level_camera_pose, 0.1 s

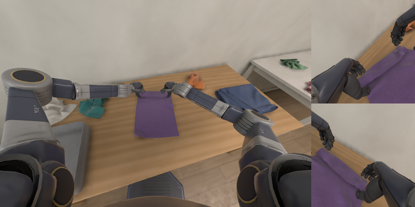R 82 551 534, -16 97 21, -16 -23 96, 44, tips 15 17 125, 21 76 125, 4 77 126, -13 77 121, -28 79 109. L -110 553 534, 17 97 20, -17 23 -96, 44, tips 15 -17 125, 21 -76 126, 4 -76 126, -13 -77 122, -28 -79 109. Base. Head 0 52. Camera 1426, 0 79 62, 100 0 0
R521638383484597521484477596044t500500500i500500500m500500500r500500500l500500500 L473638383517597520483523404044t500500500i500500500m500500500r500500500l500500500 B500500500 E500500

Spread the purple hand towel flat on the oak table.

R519640389484598514484484597032t501514498i500494500m500496499r500496500l500495500 L474640389516598513482516403031t501487498i500506499m500504499r500505500l500504500 E501500
